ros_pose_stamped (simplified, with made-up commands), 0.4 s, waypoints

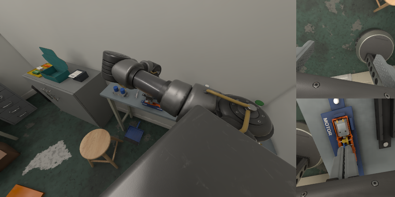R 457 -385 888, 0 0 -100, 45 -89 0, 1. L 372 523 1172, 0 0 -100, 0 -100 0, 110. Base. Head -41 49. Camera 109 -51 1483, 50 -43 -75, -65 -76 0
right_pose: {position: {x: 0.4566, y: -0.3852, z: 0.8880}, orientation: {x: -0.973, y: -0.231, z: 0.002, w: 0.001}}
right_gripper: {position: 0.0010}
left_pose: {position: {x: 0.3723, y: 0.5228, z: 1.1716}, orientation: {x: -1.000, y: 0.000, z: 0.000, w: 0.000}}
left_gripper: {position: 0.1100}
base: {forward: 0.0000, left: 0.0000, turn_left: 0.000}
head: {pan: -0.712, tilt: 0.855}

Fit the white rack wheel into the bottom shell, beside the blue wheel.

right_pose: {position: {x: 0.4566, y: -0.3852, z: 0.8980}, orientation: {x: -0.973, y: -0.229, z: 0.000, w: 0.002}}
right_gripper: {position: 0.0090}
left_pose: {position: {x: 0.3721, y: 0.5225, z: 1.1713}, orientation: {x: -1.000, y: 0.000, z: 0.000, w: 0.000}}
base: {forward: 0.0000, left: 0.0000, turn_left: 0.001}
head: {pan: -0.694, tilt: 0.855}
